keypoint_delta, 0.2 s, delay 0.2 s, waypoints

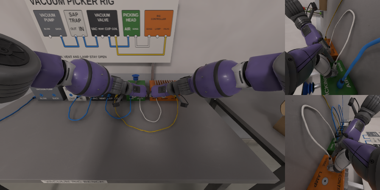R 83 326 532, 0 64 76, -100 0 0, 18, tips 15 23 124, 15 70 125, 7 43 72, -10 41 64. L -16 325 533, 0 64 76, -100 0 0, 18, tips 15 -24 124, 16 -70 125, 6 -43 72, -10 -40 65. Base. Head 0 31. Camera 379, 0 52 86, 100 0 0

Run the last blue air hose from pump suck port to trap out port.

R502461478517501495527501503t500505500i500496500m500501501r500500501 L497462477484501495475501503t500497500i500503500m500499502r500499501 B500500500 E501502
